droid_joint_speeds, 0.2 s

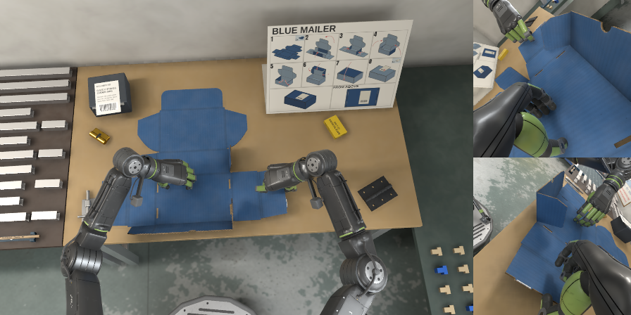R joints 73 34 -66 64 106 -85 -71, 545 -171 36, 0 0 -100, -13 99 0, 31, tips 16 15 108, 16 77 107, 6 43 74, -10 40 66, -21 39 60. L joints 54 25 -34 76 75 -89 -52, 543 129 17, 2 0 -100, -13 99 0, 49, tips 16 -15 124, 21 -78 125, 4 -78 125, -12 -79 122, -27 -81 109. Torso joints 298. Base. Camera 176 -85 1290, 35 3 -94, 8 -100 0

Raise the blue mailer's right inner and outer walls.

[0.15, -0.09, -0.06, 0.15, -0.15, -0.04, 0.32, 0.71, 0.000, 0.000, 0.000, 0.000, 0.000, 0.000, 0.000, 0.000, 0.000, 0.000, 0.000, 0.000, 0.000, 0.000, 0.000, 0.00, 0.00, 0.00, 0.00, 0.00, 0.00, 0.00, 0.49, 0.000, 0.000, 0.000, 0.000, 0.000, 0.000, 0.000, 0.000, 0.000, 0.000, 0.000, 0.000, 0.000, 0.000, 0.000, 0.000, 0.000, 0.000, 0.00]
